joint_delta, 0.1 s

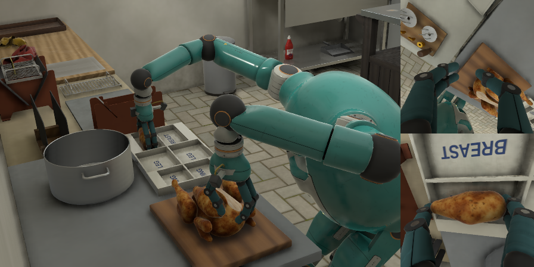R joints 124 82 -97 91 97 -85 -67, 560 -375 34, 2 -16 -99, -19 97 -16, 124, tips 0 -72 146, 12 69 147, -12 69 147. L joints 139 100 -90 103 -68 103 -8, 450 380 179, 0 -1 -100, 75 -66 1, 30, tips 0 24 145, 12 -23 147, -12 -23 147. Torso joints 370. Base. Camera 682 1290 804, -17 -89 -42, -97 22 -6

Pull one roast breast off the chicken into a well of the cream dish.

R516499478500507509499485t500523505i500481504m500481504 L501500501500500501500501t500500500i500500500m500500500 B500500500
